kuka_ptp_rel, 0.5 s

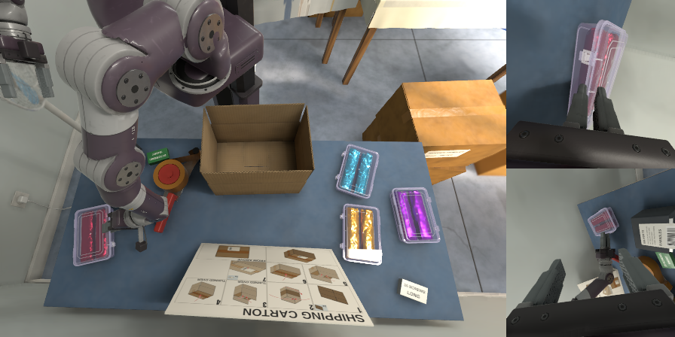R joints 24 5 61 112 -75 -53 -75, 378 -145 324, 54 60 -59, -54 -30 -79, 81. L joints 12 81 50 48 -44 -58 -88, 514 150 45, 73 -45 -51, 43 -26 86, 14. Torso joints 909. Base. Camera 230 540 825, -22 -26 -94, -72 69 -2

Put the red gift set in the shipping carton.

R: PTP_REL {A1 0.17, A2 -0.30, A3 0.16, A4 0.33, A5 0.02, A6 -0.11, A7 -0.32}
L: PTP_REL {A1 -10.77, A2 -19.61, A3 7.15, A4 13.72, A5 21.45, A6 10.84, A7 -1.41}
L: GRIP(0.2)
